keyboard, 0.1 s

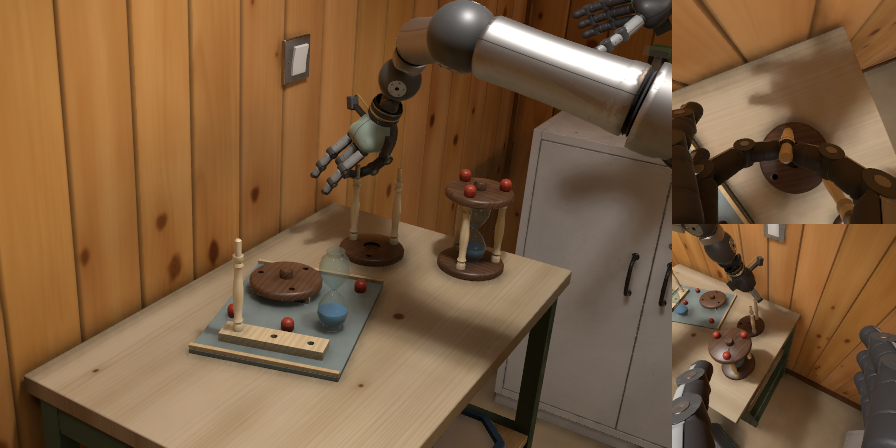R 494 287 1577, -83 55 13, 6 -15 99, 126, tips 0 -75 145, 23 74 147, 0 74 147, -23 74 147. L 66 570 1527, -28 91 30, 83 7 55, 6, tips 0 15 128, 23 -77 145, 0 -9 131, -23 -77 145. Base. Camera 1558, 2 40 91, 100 -5 0

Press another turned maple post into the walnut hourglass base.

R> a1 L> a1 r10 thumb 0 1 0 middle 0 -1 0
